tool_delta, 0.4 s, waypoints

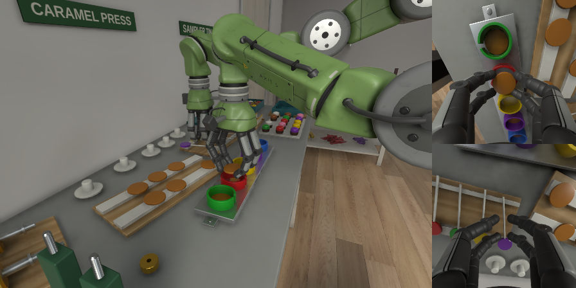R -49 246 650, 1 100 0, -24 0 -97, 12, tips 18 -15 146, 18 13 146, -18 13 146, -18 -13 146. L 32 240 443, 0 100 0, -79 0 61, 29, tips 18 23 146, 18 -21 146, -18 -21 146, -18 22 146. Base. Camera 298, -1 39 92, 100 3 0

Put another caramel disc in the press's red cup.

R500501508500500500502t500500501i500502501m500502501r500497501 L500499504501499500497t500498500i500501500m500502499r500496499 B500500500
